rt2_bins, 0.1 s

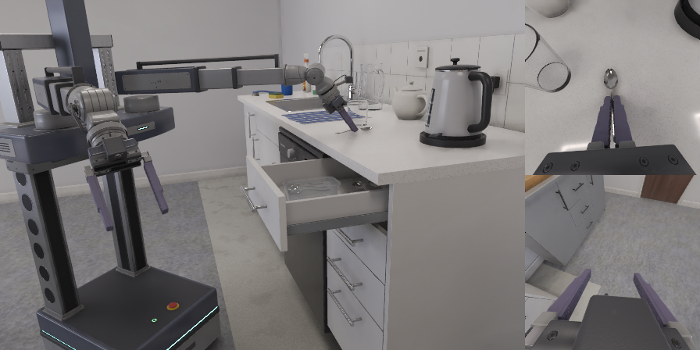R 756 -478 183, 65 -29 -70, -47 -88 -8, 80. L 782 473 157, 42 40 -82, 68 -73 0, 5. Camera 1278 -881 428, -53 80 -29, 84 54 -6

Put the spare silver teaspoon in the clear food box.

0 128 128 128 128 128 128 0 130 119 132 133 123 129 254
